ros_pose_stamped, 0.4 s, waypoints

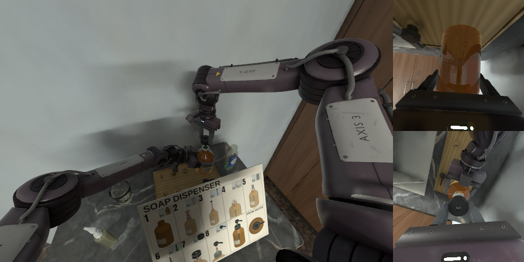R 560 -220 240, -1 0 -100, 90 45 -1, 46. L 560 -227 102, 4 -88 -47, 100 5 0, 89. Base. Camera 139 -29 651, 74 -25 -62, -33 -95 0
right_pose: {position: {x: 0.5601, y: -0.2202, z: 0.2400}, orientation: {x: -0.527, y: -0.850, z: 0.002, w: 0.002}}
right_gripper: {position: 0.0463}
left_pose: {position: {x: 0.5604, y: -0.2270, z: 0.1017}, orientation: {x: 0.592, y: 0.621, z: -0.356, w: 0.370}}
left_gripper: {position: 0.0892}
base: {forward: 0.0000, left: 0.0000, turn_left: 0.000}

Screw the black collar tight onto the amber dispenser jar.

right_pose: {position: {x: 0.5602, y: -0.2205, z: 0.2159}, orientation: {x: -0.527, y: -0.850, z: -0.003, w: 0.000}}
right_gripper: {position: 0.0404}
left_pose: {position: {x: 0.5603, y: -0.2268, z: 0.1015}, orientation: {x: 0.592, y: 0.621, z: -0.357, w: 0.370}}
left_gripper: {position: 0.0793}
base: {forward: -0.0001, left: 0.0001, turn_left: 0.000}
